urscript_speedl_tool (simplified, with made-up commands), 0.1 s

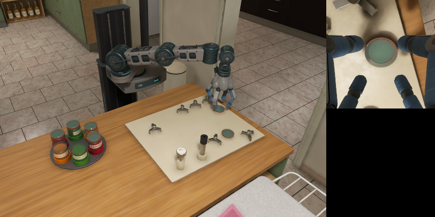R 295 784 1155, 0 100 0, 83 0 -56, 71, tips 0 -45 157, 45 0 157, 0 45 158, -46 0 157. Base. Camera 847, 0 58 81, 100 0 0

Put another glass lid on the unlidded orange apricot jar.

speedl(in_tool([0.007, -0.003, 0.102, 0.00, 0.00, 0.00]), a=5)
rq_move(141)
set_thumb([0.000, 0.000, 0.000])
set_index([0.000, 0.000, 0.000])
set_middle([0.000, 0.000, 0.000])
set_ring([0.000, 0.000, 0.000])
set_base([0.000, 0.000, 0.00])
